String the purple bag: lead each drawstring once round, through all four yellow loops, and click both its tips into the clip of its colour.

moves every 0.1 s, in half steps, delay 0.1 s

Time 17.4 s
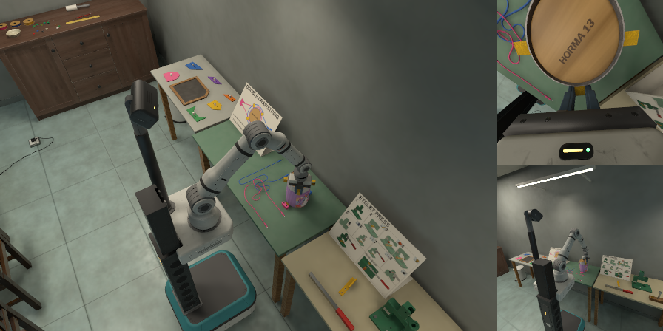C549 R562887540500600500599500489018e507756517

R519498494500448497500
R517496497500448497500
R514496500500448497500
R514496505500448497500
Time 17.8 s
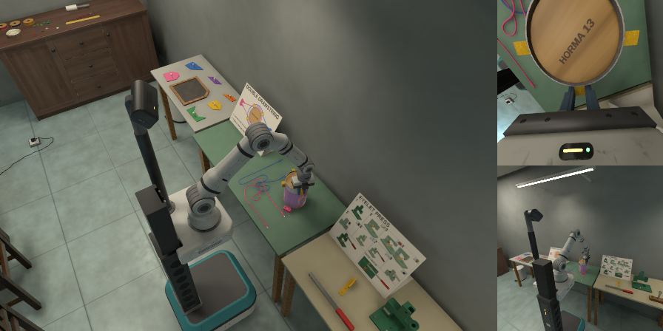C549 R566887539500600500597500526018e509758516

R511496508501448498500
R510496510501448498500
R510496514501448498500
R508496516501448498500
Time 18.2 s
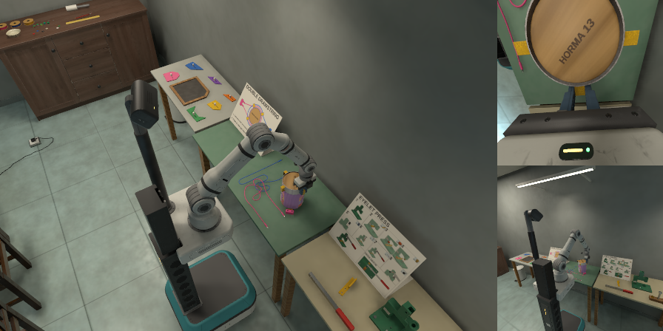C549 R568887541500600500581500559018e510759517

R508496520501446498500
R507496522500446497500
R506496526501448498500
R508496527501448498500
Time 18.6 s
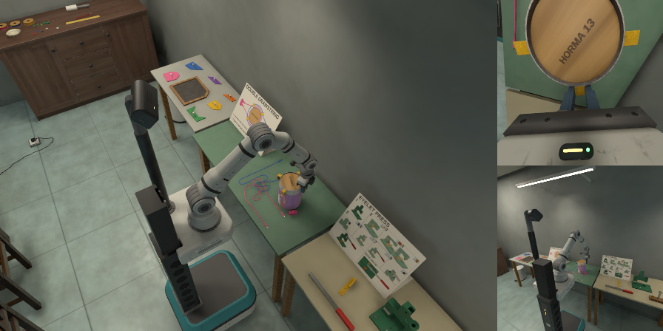C549 R570887545500600500554500584018e511761519

R508496530500446500500
R506496529500450500515
R503496520501468498511
hold
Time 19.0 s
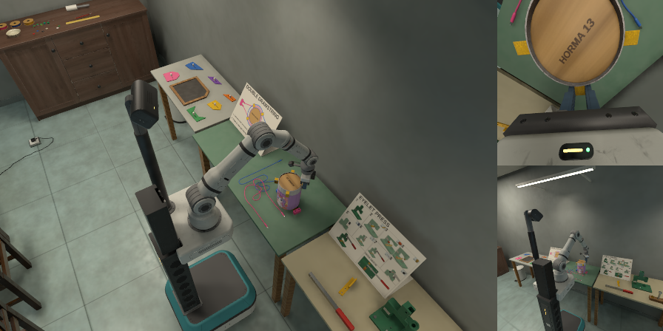C549 R571887551500600500521500598021e511763522

hold
hold
hold
hold
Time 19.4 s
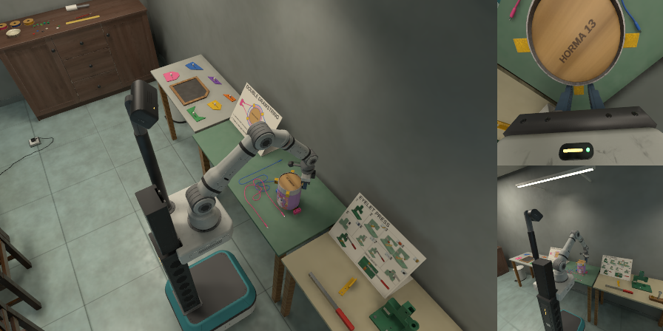C549 R571887552501600500519500598029e511762522

R498470499
R494442498500502500500
R475428487500510500500
R450438474499520502500
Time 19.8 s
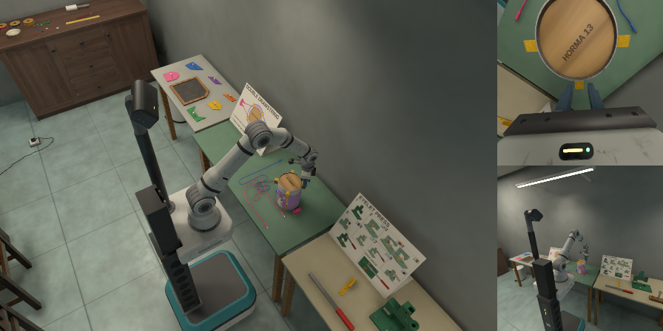C549 R571879551501600500520499598029e508759521

R425452461500532500500
R407466451500540500500
R396478446500544500500
R396490446499544502500
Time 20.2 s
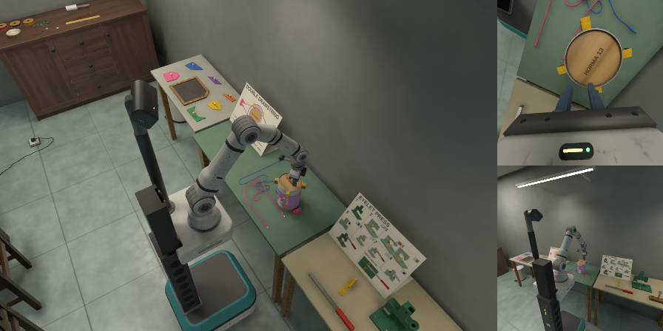C549 R555870543501600500543499590029e496747515

R400512447500544503500
R405534450502542501500
R420562458500536500500
R432582464499528502500
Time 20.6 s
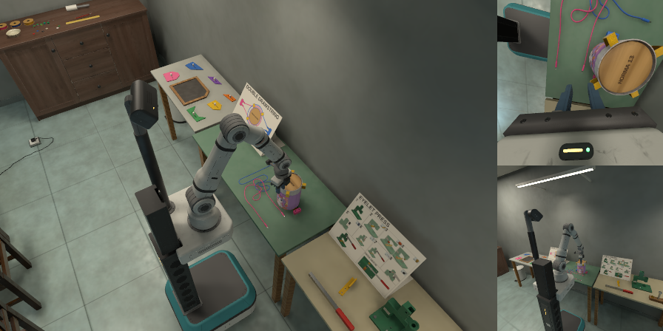C549 R535874532501600501568499573029e485740509

R446598472499524502500
R454604475500520500500
R459608478500518500500
R461608479500516500500
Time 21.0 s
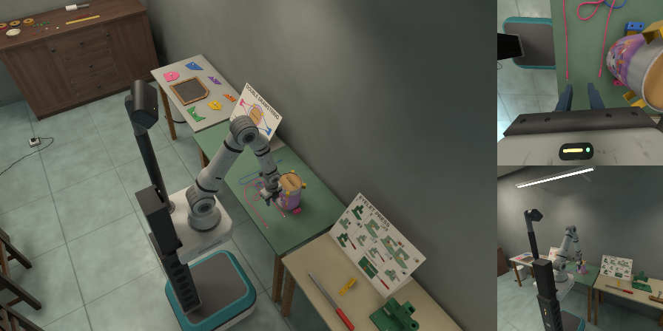C549 R524894526501600500579499561029e494746513

R464606482500516500500
R467602484500514500500
R475594487500510500500
R487582491
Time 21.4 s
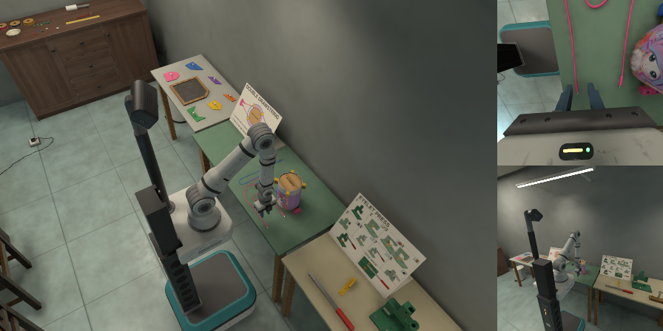C549 R517916523500600500585500552029e511762520

R495550497500502500500
hold
R500500500
hold
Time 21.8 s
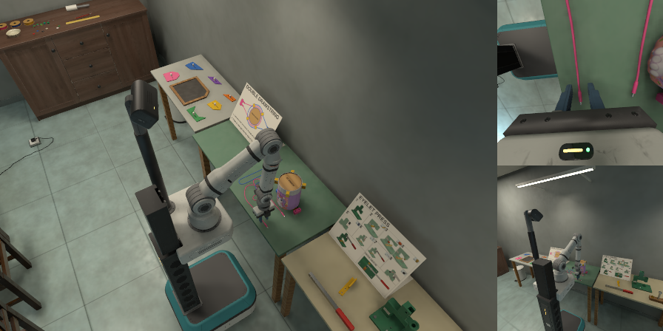C549 R515924522500600500586500551029e519773523

R500502500500500500486
R498516499
R498528496
R498524496
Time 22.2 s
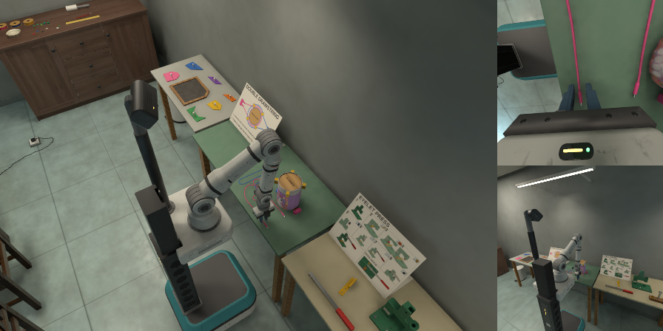C549 R515927522500600500586500551016e520774524

hold
hold
hold
hold
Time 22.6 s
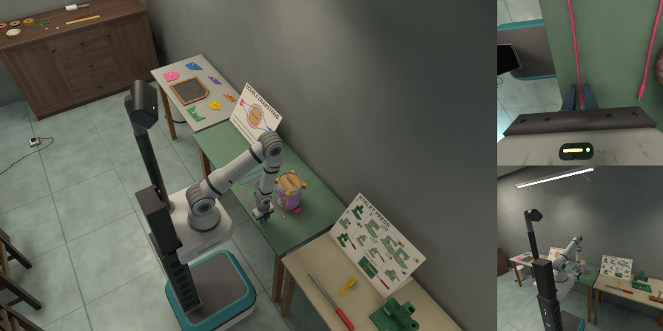C549 R515929521500600500586500551015e522777524

hold
R500500500
R500504500
R500506500
R500506500
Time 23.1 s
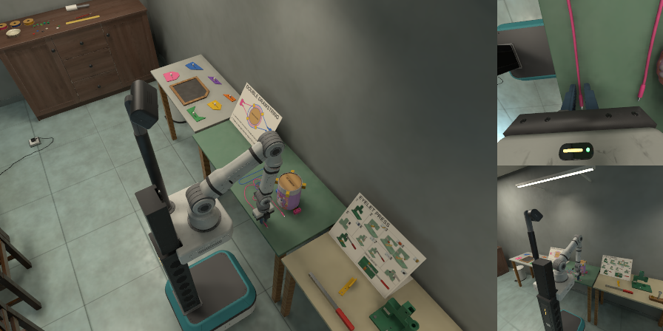C549 R515929521500600500586500551015e522777524

R500500500
hold
hold
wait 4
R501500498502498501485
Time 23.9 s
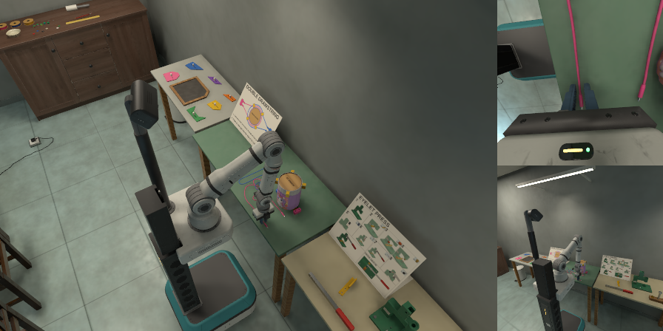C549 R515929521500600500586500551015e522778524

hold
hold
hold
hold
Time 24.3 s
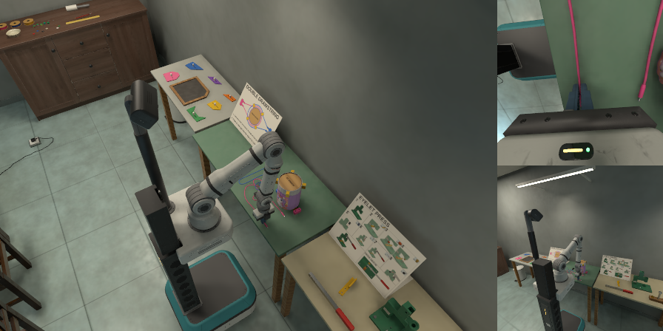C549 R515929521500600501586500552003e522778523

hold
hold
hold
R500464500
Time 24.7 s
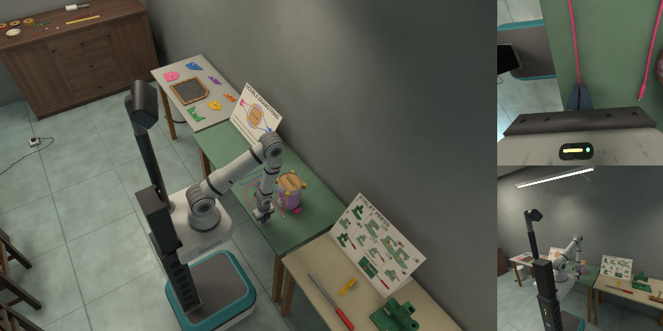C549 R515929521500600500586500552003e522778523

R499430502
R497406510500498500500
R496408519500496500500
R499428526498496499500
